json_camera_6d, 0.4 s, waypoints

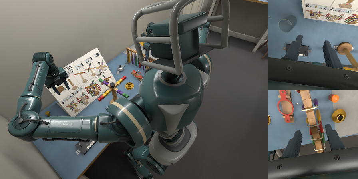R 116 -261 1102, 3 64 76, 62 -61 49, 52. L -391 2 793, 3 64 77, 70 -56 44, 46. Base. Camera 851, -3 -65 -76
{"right": {"position": [0.116, -0.261, 1.102], "rotation": [-0.781, -0.463, 0.419, 0.624, -0.608, 0.490], "gripper": 0.052}, "left": {"position": [-0.391, 0.002, 0.793], "rotation": [-0.712, -0.523, 0.469, 0.702, -0.561, 0.440], "gripper": 0.046}, "base": [0.000, 0.000, 0.000]}

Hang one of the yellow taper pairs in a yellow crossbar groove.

{"right": {"position": [0.115, -0.241, 1.133], "rotation": [-0.786, -0.459, 0.414, 0.617, -0.612, 0.494], "gripper": 0.052}, "left": {"position": [-0.390, 0.002, 0.793], "rotation": [-0.711, -0.523, 0.469, 0.702, -0.560, 0.439], "gripper": 0.046}, "base": [0.000, 0.000, 0.000]}
